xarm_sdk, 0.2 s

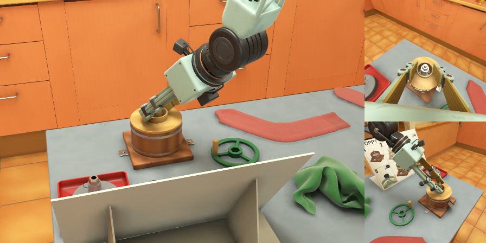R 845 416 128, 62 32 -71, 45 -89 -1, 57. Camera -110 643 706, 81 -25 -53, -29 -96 1
arm.set_servo_cartesian([845.5, 416.3, 127.6, -179.4, -44.7, 26.6])
arm.set_gripper_position(274)

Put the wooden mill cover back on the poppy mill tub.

arm.set_servo_cartesian([845.6, 416.3, 127.7, -179.4, -44.7, 26.6])
arm.set_gripper_position(367)
